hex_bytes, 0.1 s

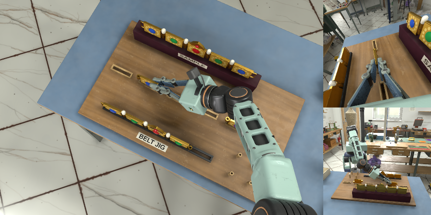R -12 974 330, -74 56 37, 45 0 89, 7. Base. Camera 1039, 0 97 26, 100 0 0

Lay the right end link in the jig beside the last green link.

8367FD7D2800800800FFF800800800
